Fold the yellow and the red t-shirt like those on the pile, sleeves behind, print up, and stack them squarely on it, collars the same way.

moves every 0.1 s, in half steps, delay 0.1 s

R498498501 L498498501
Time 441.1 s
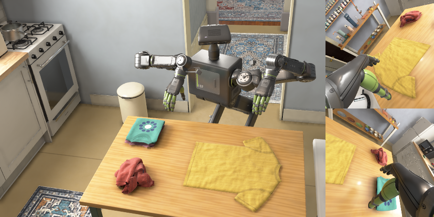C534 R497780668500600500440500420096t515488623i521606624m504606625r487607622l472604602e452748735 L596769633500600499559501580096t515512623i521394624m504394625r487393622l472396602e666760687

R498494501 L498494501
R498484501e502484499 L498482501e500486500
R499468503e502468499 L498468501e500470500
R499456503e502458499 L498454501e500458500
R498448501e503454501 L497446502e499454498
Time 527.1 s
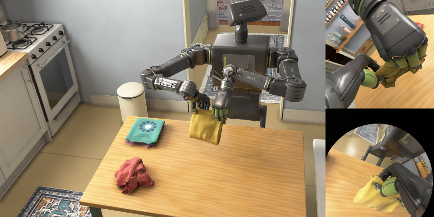C534 R521774639500600500555500584005t519539623i520560626m504558625r487554622l472554609e466741673 L543774625499600500555501584005t514461623i519441626m504442626r487448622l472447609e625732607

R499498503
hold
Rt499523490
hold
Rr500497500
Rm500491496
Ri500481493
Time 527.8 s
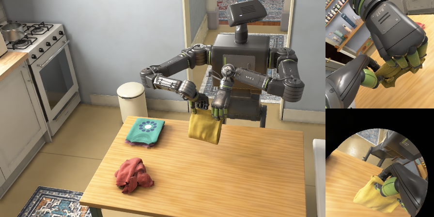C534 R520774640500600500553500585005t520539623i520560626m504558625r487553623l472553609e465739673 L543774625500600499553501585005t514461623i519441626m504442626r487448622l472447609e623732607

Rr500498499
hold
Rt499524489r500498499l501499500
hold
hold
Rr501497499
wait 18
B498496502
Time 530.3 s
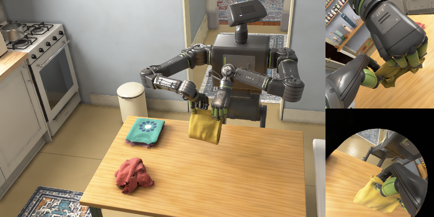C534 R520774640500600500553500585005t520539623i522559626m503557625r487552623l473553609e465739673 L543774625500600499553501585005t514461623i519441626m504442626r487448622l472447609e623732607

B495489504
B492481506
L497498507 B488474508
B485468510
Lt504476490 B483462512
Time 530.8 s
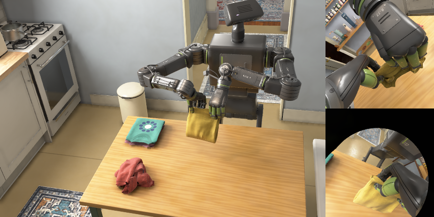C534 R516774643500600500551500586005t520539623i522559626m503557625r487552623l473553609e460739677 L539774629499600500552501585005t514461623i519441626m504442626r487448622l472447609e619732613

B481456513
B479451515
Li500518493r501501500 B477447517
Lt504475489m501510496 B475444518
B474442518
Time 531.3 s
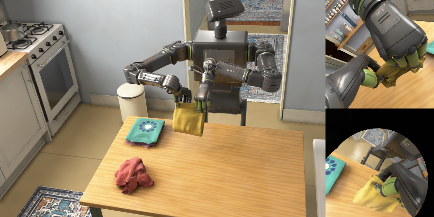C534 R498774658500600500547500588005t520539623i522559626m503557625r487552623l473553609e441739687 L522774645499600500547501588005t514461623i519441626m504442626r487448622l472447609e603732633

B474440519
Ll500501500 B474439519
L503500498502500499500i501518493 B473439519
B474441519
L506498501500500500500 B474442518
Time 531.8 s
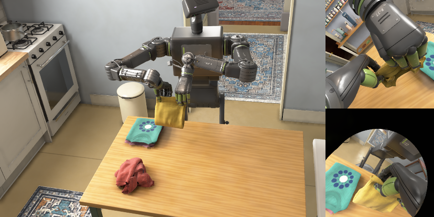C534 R474774675500600500540500592005t520539623i522559626m503557625r487552623l473553609e415739700 L498774664500600500540500591005t515461623i520441626m505442626r488448622l472448609e581732657

Lr500502500 B475444517
B477449516
B480453515
B482458514
B484463512
